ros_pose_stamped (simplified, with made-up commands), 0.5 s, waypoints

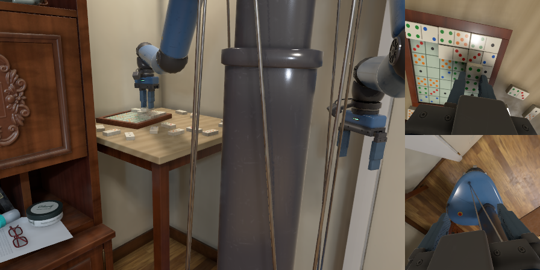R 154 -210 813, 0 0 -100, -76 -65 0, 94. L 453 580 848, 0 -1 -100, -15 -99 1, 28. Base. Camera -712 -74 1078, 91 31 -26, 33 -94 2
right_pose: {position: {x: 0.1536, y: -0.2099, z: 0.8132}, orientation: {x: -0.908, y: 0.420, z: 0.001, w: 0.000}}
right_gripper: {position: 0.0940}
left_pose: {position: {x: 0.4528, y: 0.5798, z: 0.8480}, orientation: {x: 0.997, y: -0.074, z: 0.000, w: 0.003}}
left_gripper: {position: 0.0282}
base: {forward: 0.0000, left: 0.0000, turn_left: 0.000}

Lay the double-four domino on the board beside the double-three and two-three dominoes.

right_pose: {position: {x: 0.1537, y: -0.2101, z: 0.8131}, orientation: {x: -0.908, y: 0.420, z: 0.001, w: 0.000}}
left_pose: {position: {x: 0.4467, y: 0.6151, z: 0.8415}, orientation: {x: 0.998, y: -0.067, z: 0.000, w: 0.003}}
left_gripper: {position: 0.0224}
